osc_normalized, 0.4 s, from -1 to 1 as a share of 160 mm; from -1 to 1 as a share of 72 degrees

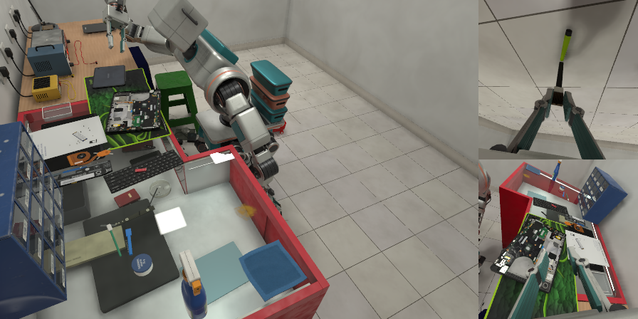R 590 -84 1048, 22 81 -54, 83 14 54, 40. L -69 430 157, -58 20 -79, -33 -94 0, 21. Camera 670 1339 1595, -33 -65 -68, -90 43 3

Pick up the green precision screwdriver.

[0.000, 0.000, 0.000, 0.000, 0.000, 0.000, 0.45, 0.081, -0.033, 0.000, 0.000, 0.000, 0.000, 0.79]
